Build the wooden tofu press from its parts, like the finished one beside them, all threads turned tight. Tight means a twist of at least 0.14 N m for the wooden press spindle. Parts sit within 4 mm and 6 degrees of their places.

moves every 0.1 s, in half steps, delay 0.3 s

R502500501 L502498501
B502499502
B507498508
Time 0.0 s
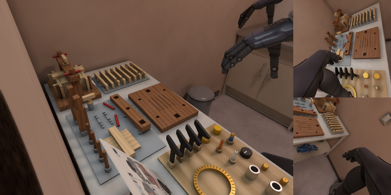C537 R617557455500600501408500538096t515488623i521606624m504606625r487607622l472604602e669551393 L566558357500600500592500461096t515512623i521394624m504394625r487393622l472396602e626556299

B515495516
B523493524
B530491532
R499500504 L499500504 B536489539
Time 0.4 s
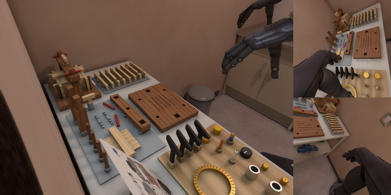C537 R615557455500600501407500537096t515488623i521606624m504606625r487607622l472604602e668551393 L566558356500600500593500463096t515512623i521394624m504394625r487393622l472396602e626556299

B541488544
B546487550
B551486555
B554485558
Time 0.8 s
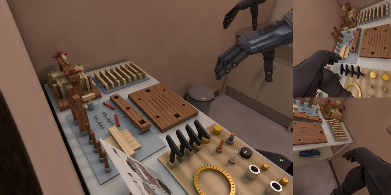C537 R597557454500600501404500527096t515488623i521606624m504606625r487607622l472604602e657551397 L558558350500600500596500473096t515512623i521394624m504394625r487393622l472396602e625556299

B557484561
B558484563
B559484564
B559484563
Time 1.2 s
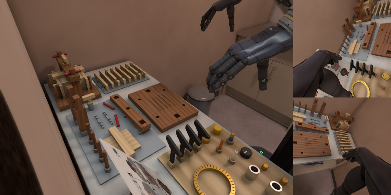C537 R566557446500600501400500508096t515488623i521606624m504606625r487607622l472604602e634551402 L548558336500600500600500492096t515512623i521394624m504394625r487393622l472396602e623556299

B557484561
B555485559
B552486556
B548487551
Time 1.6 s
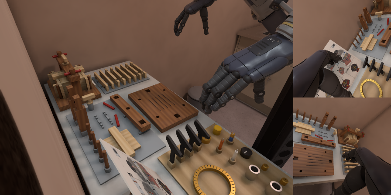C537 R541557433500600501400500491096t515488623i521606624m504606625r487607622l472604602e618551403 L541558323500600500600500509096t515512623i521394624m504394625r487393622l472396602e622556299

B542488546
B537489540
B530490533
B524492526
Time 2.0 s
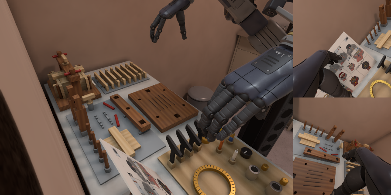C537 R518557418500600501403500474096t515488623i521606624m504606625r487607622l472604602e599551400 L537558309500600500597500525096t515512623i521394624m504394625r487393622l472396602e621556299

B517495519
B510497511
hold
hold
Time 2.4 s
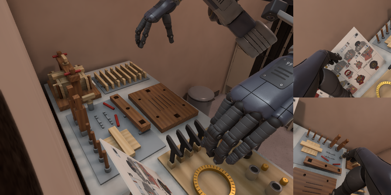C537 R506557407500600501406500465096t515488623i521606624m504606625r487607622l472604602e587551397 L536558300500600500594500535096t515512623i521394624m504394625r487393622l472396602e620556299

hold
hold
hold
hold
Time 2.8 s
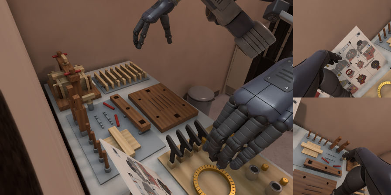C537 R506557406500600501407500464096t515488623i521606624m504606625r487607622l472604602e585551396 L536558299500600500593500536096t515512623i521394624m504394625r487393622l472396602e620556298

hold
hold
E499500
E486507
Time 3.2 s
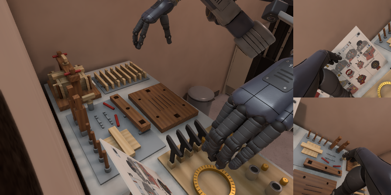C537 R505557406500600501407500464096t515488623i521606624m504606625r487607622l472604602e585551396 L535558299500600500593500536096t515512623i521394624m504394625r487393622l472396602e620556298

E459519
E430533
E413541
E418538
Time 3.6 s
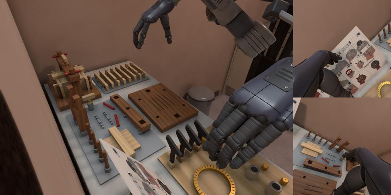C537 R505557406500600501407500464096t515488623i521606624m504606625r487607622l472604602e585551396 L536558299500600500593500536096t515512623i521394624m504394625r487393622l472396602e620556298

E444526
hold
hold
hold
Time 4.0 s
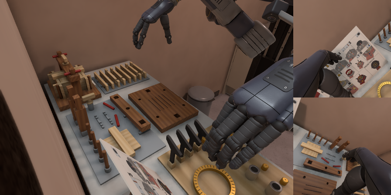C537 R505557406500600501407500464096t515488623i521606624m504606625r487607622l472604602e585551396 L536558299500600500593500536096t515512623i521394624m504394625r487393622l472396602e620556298

hold
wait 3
R498496504
R492490503498502504500
R482480504497502510500e480510500
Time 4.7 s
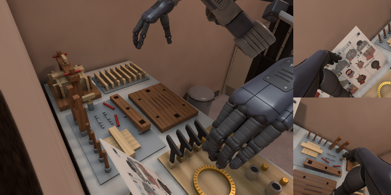C537 R505557406500600501407500464096t515488623i521606624m504606625r487607622l472604602e585551396 L536558299500600500593500536096t515512623i521394624m504394625r487393622l472396602e620556298

R471468505495502516500e466516501
R463458507494504520500e458516502
R457448508494504524500e451518503
R453440508493504527500e439522508
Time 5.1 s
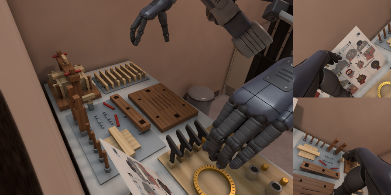C537 R502554406495600499406495465096t515488623i521606624m504606625r487607622l472604602e583551396 L536558299500600500593500536096t515512623i521394624m504394625r487393622l472396602e620556298

R451434507495502532500e430526513
R451430507497500534500e422528521
R451428505501500534500e415530528
R455432504505498535500e410532538
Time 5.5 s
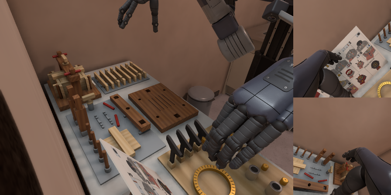C537 R491542407476597495408476468096t515488623i521606624m504606625r487607622l472604602e572555397 L536558299500600500593500536096t515512623i521394624m504394625r487393622l472396602e620556298

R458440498509494533500e409534546
R460452494511492531500e410534556
R463466486515490528500e413534566
R466480477516486524500e416534576
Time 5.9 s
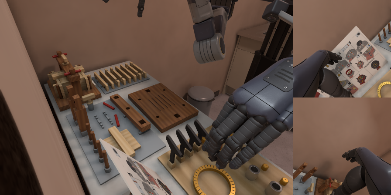C537 R480526407452588497418454466096t515488623i521606624m504606625r487607622l472604602e554561403 L536558299500600500593500536096t515512623i521394624m504394625r487393622l472396602e620556298

R471490465514482521500e424528581
R479496450508478517500e432520582
R486504438505476513500e438510581
R488522437506474505500e446504579
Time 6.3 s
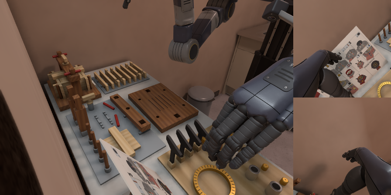C537 R471520402436577502432444453096t515488623i521606624m504606625r487607622l472604602e534568417 L536558299500600500593500536096t515512623i521394624m504394625r487393622l472396602e620556298

R489542445508474499500e452500582
R488562455509476491500e460502583
R487580467509480485500e466500581
R488590481508484479500e472496580
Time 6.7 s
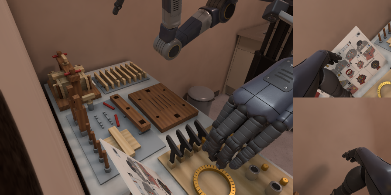C537 R467523388431572495445444438096t515488623i521606624m504606625r487607622l472604602e521571435 L536558299500600500593500536096t515512623i521394624m504394625r487393622l472396602e620556298

R488596495508490475500e479496574
R489598505507494473500e485496569
R491596513505496472500e490498563
R492588519505498472500e495500558
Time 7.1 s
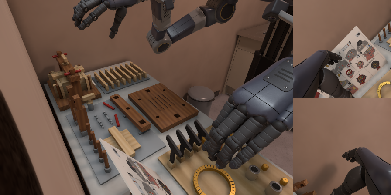C537 R463545382444583494447458426096t515488623i521606624m504606625r487607622l472604602e512570457 L536558299500600500593500536096t515512623i521394624m504394625r487393622l472396602e620556298

R494578524504500474500e495496548
R496566524502502478500e498496540
R500554522502504482500e499496532
R500540518501504486500e500498522
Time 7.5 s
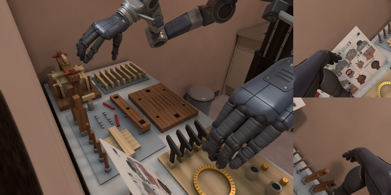C537 R462564384460592496441471424096t515488623i521606624m504606625r487607622l472604602e511570467 L536558299500600500593500536096t515512623i521394624m504394625r487393622l472396602e620556299

R501524514501502490500e501500514
R501510508e500498504
hold
hold
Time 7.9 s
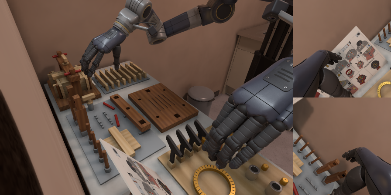C537 R462575389473596498436481426096t515488623i521606624m504606625r487607622l472604602e511569475 L536558299500600500593500536096t515512623i521394624m504394625r487393622l472396602e620556299

hold
hold
hold
R504496504
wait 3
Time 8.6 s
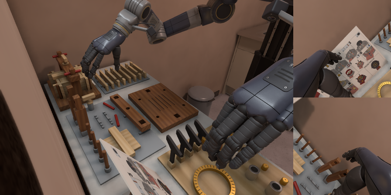C537 R462575389473596499436481425096t515488623i521606624m504606625r487607622l472604602e511569476 L536558299500600500593500536096t515512623i521394624m504394625r487393622l472396602e620556299

hold
Ri501500500r500492501l500499501
Ri502500500m501500500r500462496l502480507
Rm502500500r502438471l505448498
Ri502500500m502500500r502449450l507439471
Rr503477453l505462452
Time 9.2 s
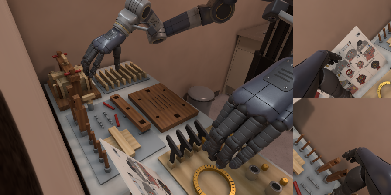C537 R462575389473596499436481425096t515488623i522605624m504606625r487600622l472603603e511569476 L536558299500600500593500536096t515512623i521394624m504394625r487393622l472396602e620556299

Rl502489465
Rl500501484
Rr500500498
Rr500500499
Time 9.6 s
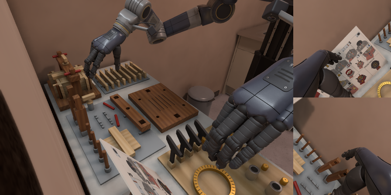C537 R462575389473596499436481425096t515488623i524605624m506606625r490540569l479538565e511569476 L536558299500600500593500536096t515512623i521394624m504394625r487393622l472396602e620556299

Rl500500499 Li501500500r500508501l500501501
Rr500500499 Li502500500m501500500r500538496l502520507
Li502500500m502500500r502562471l505552498
Lr502551451l507561471
Lr503523453l505538452
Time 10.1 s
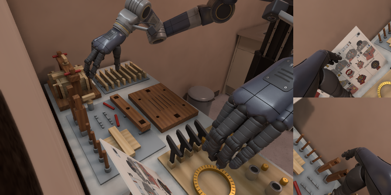C537 R462575389473596499436481425096t515488623i524605624m506606625r490540567l479539560e511569476 L536558299500600500593500536096t515512623i521394624m504394625r488395622l472396602e620556299

Ll502511465
Ll500499484
Lr500500498
R498506496t500508501i500489501m500492500 Lr500500499
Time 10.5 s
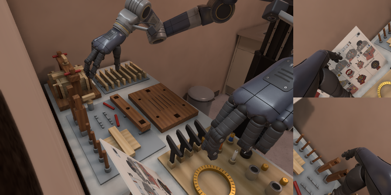C537 R462575389473596499436481425096t515488623i524605624m506606625r490540566l478539560e511569476 L536558299500600500593500536096t515512623i523394624m506394625r490460575l479462576e620556299

R492520483t500512501i500485501m500488500 Ll500500499
R481538466t500513501i500487500m500488500
R471556449t500512500i500489500m500488500
R468566439t500513500i500488500m500488500
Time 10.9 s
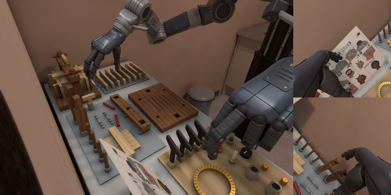C537 R462576389473596499436481425096t515490624i524602625m506604625r490540566l478539560e511569475 L536558299500600500593500536096t515512623i523394624m506394625r490459567l479461561e620556298

R466568436t500512500i500488500m500488500
R466568438t500512500i500488500m500488500
R468570439t500510500i500493500m500488500e507498442
R473562447t500509500i500495500m500493500e507492446
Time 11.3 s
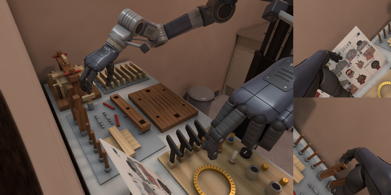C537 R456587378474596499436482425063t515507624i524583626m506587625r490540566l478539560e511571467 L536558299500600500593500536096t515512623i523394624m506394625r490460567l478461560e620556299

R479546464t500502500i500496500m500495500
R488528481t500503500m500496500
R497510494t500503499m500497499
R500500500498500502500t501516496i499492498m500493497r500500498l501500498
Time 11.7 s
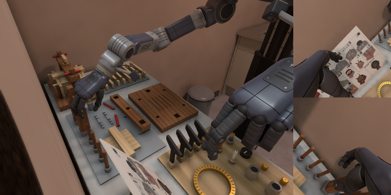C537 R448604363474596499436482425036t515521625i524571625m506573625r490540566l478539560e513571453 L536558299500600500593500536096t515512623i523394624m506394625r490460567l478461560e620556299

Rt500503500i500498500m500498500r499500500l500500499
Rt500497501i500502500m500502501r500500501
R504506502t499498502i500498501m500498502r500500501l500500501 Lt500492501i500511501m500508500
R506522503t500502501 Lt500488501i500515501m500512500
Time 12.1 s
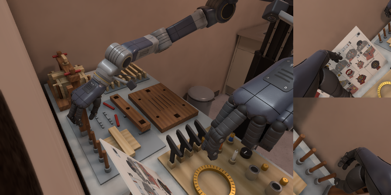C537 R447606361473596499436481425025t515527623i524567625m506568624r490540565l479539560e514571451 L536558299500600500593500536096t515512623i523394624m506394625r490460567l478461560e620556299

R506530503t500504500i500495500m500495500 Lt500487501i501513500m500512500
R504530504t500505500i500494500m500494500 Lt500488500i501511500m500512500
R502520504t500505500i500495500m500494500 L489496509t500487500i500512500m500512500
R502510502t500505500i500494500m500494500 L470492517500498502500t500488500i500512500m500512500
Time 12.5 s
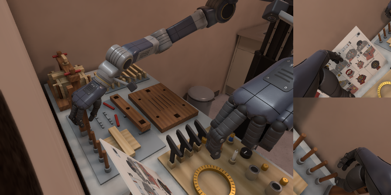C537 R447609361473596498436481425022t515528625i524564626m506565626r490540566l478539560e514572452 L536558299500600500593500536086t515505624i523405626m506401625r490460567l478461560e620556299

Rt500505500i500494500m500494500 L447486531t500488500i500512500m500512500
R500500504t500505500i500494500m500494500 L424484543498498502500t500490500i500510500m500512500
Rt500501499i500497499m500499499 L407488549498498504500t500491500i500505500m500507500
R500500504500502500500t500506498i499497498m500498498r500500499l500500499 L403494551t500498500i500503500m500505500e416474512
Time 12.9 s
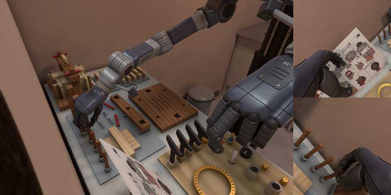C537 R448614361473596498436481425008t515534625i524557626m506557626r490540566l479539560e515574451 L531557301499600500593500537052t515487624i524422625m506419625r490460567l478461560e614554298

Rt501511496i499496498m500496497r500500497l501500497 L403500551498498504500t500497500m500503500e416472518
Rt502514495i498495498m500494497 L405506551i500502500m500501500r500500499e417482524
R504486502t502513496i498494498r500500497l501501497 L407516551498500504500t500493499i499504499m500503499r500500498l501500498e419492530
R502466502r500500497 L407528549498498504500t500498500i500501500m500501500r500501500l501500499e427496533
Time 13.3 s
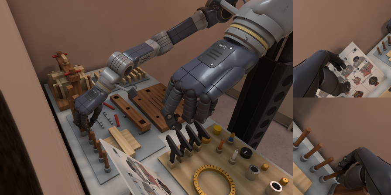C537 R447614362473596499436481426005t515535624i524554625m506556625r490540566l478539560e515574451 L513555310498600500593502537034t515478625i524430625m506428625r490460567l478461560e600549300

R507456509500496500500i499493497r500500497l500500498 L411540548i500499500r500500501
R518456520500490500500r500500497l500500498 L417552544500498504500r500500501l500500501
R533464537500484500500 L426566541497498506500
R551476559500482500500m499494497r500501497l500501498e501526574 L436578536
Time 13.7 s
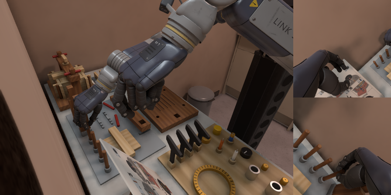C537 R448610362473596499436481426003t515537624i523555626m506555625r490540561l479540556e514573452 L489560322496600498592504539028t515474624i523432625m506431625r490460566l479461559e579546308

R565486573500480500500e510536587 L447590529500498504500
R571492577500480500500e518538588 L460598522500498504500
R573498577500480498500i498494498r499501499l500501498 L472602515498498504500
R571500577500480498500 L481604510498498504500e498550518
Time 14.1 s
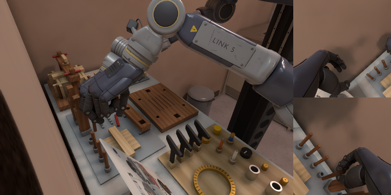C537 R456603371473596495445480419003t515537624i524554625m506555625r490541558l479540553e515578468 L473576330494600497592506540029t515475624i524431625m506431625r490460566l479461560e570553316

R571502577502480500500 L489594507e503544514
R573502579502480498500r500501499 L498572504500498504500e507536509
R573504577500480498500 L502544502
R573504577500480498500 L504518500
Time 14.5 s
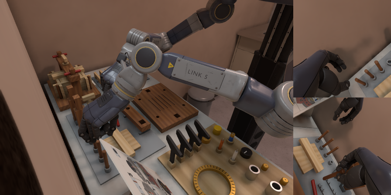C537 R469602385473596491456480412002t515537624i524554625m506555625r490542557l478541551e520585482 L467595333492600496591508541029t515475624i524431625m506431625r490460566l479461560e569561319

R573506577502480498500e562526562
R571508577502478498500
R571508577500478498500
R571508577500480498500
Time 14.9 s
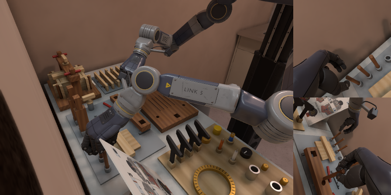C537 R485603402474596487469480407003t515537624i524554625m506555625r490542556l478542551e532593497 L466606334491600496591510541029t515475624i524431625m506431625r490460566l479461560e570566320

R571508577502480498500e587520540
R571510577502480498500e589514535
R571510577502480498500e592514525
R569510575500480498500e593512517
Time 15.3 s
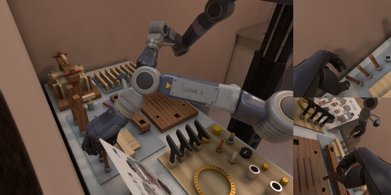C537 R500604419476596484484480403002t515537624i524554625m506555625r490542556l478542551e550599508 L467607334491600496591510541029t515475624i524431625m506431625r490460566l479461560e570566320

R560512564500480498500e577504513
R548512547500478498500
R529508529502482498500
R513504513
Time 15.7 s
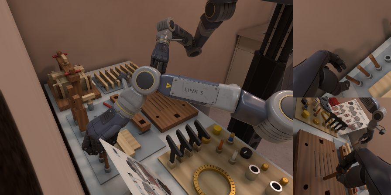C537 R515606435479596481498480402002t515537624i524554625m506555625r490542556l478542551e572603513 L467606334491600496591510541029t515475624i524431625m506431625r490460566l479461560e570567320

R504502504
hold
hold
hold
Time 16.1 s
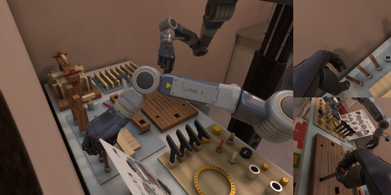C537 R521607442481596479509481402002t515537624i524554625m506555625r490542556l478542551e579602515 L467606334491599496590510541029t515475624i524431625m506431625r490460566l479461560e570567320

hold
R502502498 L504498500
Rt500511496m500495498r500501500
hold
hold
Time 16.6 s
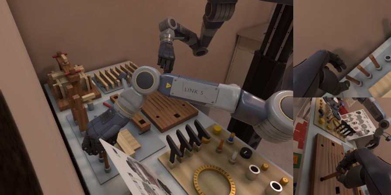C537 R521608442482596479509481402002t515537624i524554625m506555625r490542556l478542551e579602515 L467606334491599496590510541029t515475624i524431625m506431625r490460566l479461560e570567320

R500496500505500492500
R498494500511500487500
R498498500
R500506498
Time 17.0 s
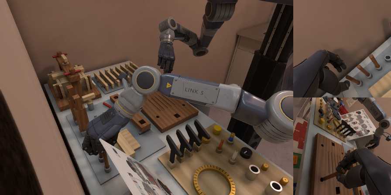C537 R521608442484597481509482402003t515537624i524554625m506555625r490543556l478542551e577602516 L467606334491599496590510541029t515475624i524431625m506431625r490460566l479461560e570567320

R504514498
R504520500
R502522500
R502520500
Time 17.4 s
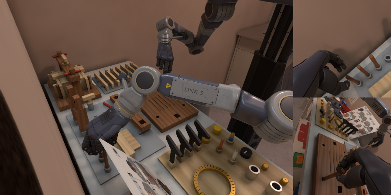C537 R521609442487598484508485401003t515537624i524554625m506555625r490543556l478542551e574601516 L467606334491600496591510541029t515475624i524431625m506431625r490460566l479461560e570567320

R502516500
R502512500 L502498500
R502506500
hold
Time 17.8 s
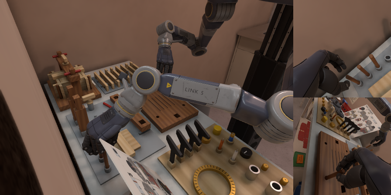C537 R521613442487598484508485401003t515537624i524554625m506555625r490543556l478542551e577602515 L467606334491599496590510541029t515475624i524431625m506431625r490460566l479461560e570567320

hold
Rt501508497i499495498m500496498 L500514498t500495500i500504500m501504500
Rt500503499i500498499m500499499 L500530498t500494500m501505500
Rt500499500i500501500m500501500 L502532500i500505500m500505500
Rt500498500i500503500m500502500 L502526500t500495500i500505500m500505500
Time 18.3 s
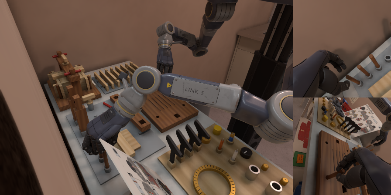C537 R521614442487598484508485401002t515537624i524554625m506555625r490543556l478542551e578603515 L467606334491599496590510541029t515475624i524431625m506431625r490460566l479461560e570567320

Rt500497500i500504500m500503500 L502514500t500496500i500505500m500505500
Rt500496500i500504500m500504500 L502504500t500495500i500505500m500505500
Rt500489500i500512500m500512500r500498503l500499504 Lt500495500i500505500m500505500
Rt500491500r500499503l500499503 Lt500495500i500505500m500505500
